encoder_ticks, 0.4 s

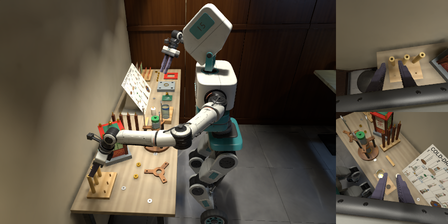R joints 125 86 -85 127 -64 89 3, 359 -279 367, 36 35 -87, 70 -71 0, 28. L joints 96 59 -100 68 -90 57 10, 653 478 185, 50 0 -86, 0 -100 0, 38. Torso joints 337. Base. Camera 215 1249 1060, 7 -83 -56, -100 -6 -3
3471,3028,1077,3488,1324,3064,2079,28,3138,2724,910,2816,1022,2692,2156,38,337,0,0,2048

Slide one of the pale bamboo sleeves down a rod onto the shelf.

3471,3028,1077,3488,1324,3064,2079,28,3074,2662,917,2716,1047,2642,2113,38,337,0,0,2048
